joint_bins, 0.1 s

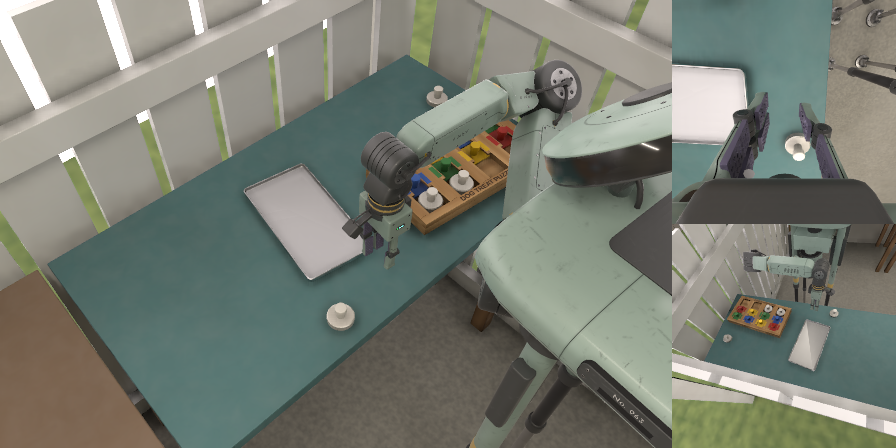R joints 56 111 -58 141 -53 92 3, 453 100 91, 1 -1 -100, -100 2 -1, 37. Torso joints 568. Base. Camera -24 569 996, 50 -38 -78, -61 -80 0

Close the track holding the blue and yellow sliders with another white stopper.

106 126 124 124 123 130 145 78 128 128 128 128
